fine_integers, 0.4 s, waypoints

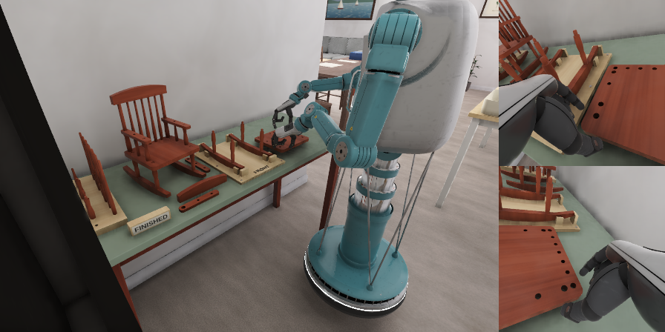R 481 -188 773, -15 34 -93, 92 40 0, 36, tips 15 12 124, 15 81 125, 6 44 74. L 395 34 772, 17 -33 -93, -89 -45 0, 36, tips 15 -12 125, 15 -82 125, 6 -44 75. Base. Camera 49 1034 1260, 39 -78 -49, -89 -45 0
48139,-18757,77329,-15403,-23471,-2919,3558,1499,1187,12427,1540,8135,12513,622,4356,7395,39516,3371,77242,24701,-15227,4824,3608,1490,-1157,12457,1526,-8169,12549,629,-4361,7469,0,0,0

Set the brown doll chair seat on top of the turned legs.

48158,-18769,75254,-15419,-23484,-2926,3562,1503,1175,12427,1543,8155,12515,621,4355,7384,39550,3370,75287,24691,-15218,4862,3623,1492,-1190,12456,1530,-8132,12547,606,-4363,7505,1,17,0
